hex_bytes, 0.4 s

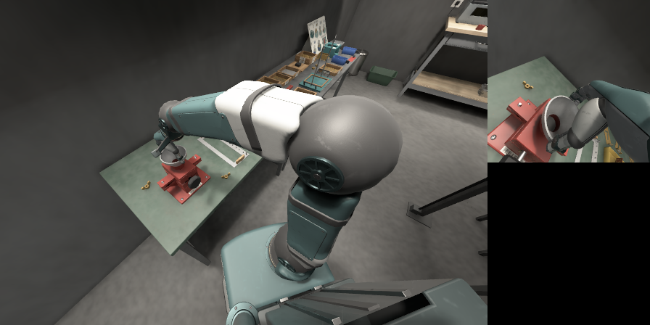R -259 454 388, 2 100 1, -79 1 61, 84, tips 16 -2 124, 21 98 125, 4 98 125. Base. Camera 648, 0 79 61, 100 0 0

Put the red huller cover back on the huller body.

8247FF82A80080080046A800800800800800800800800800800800800
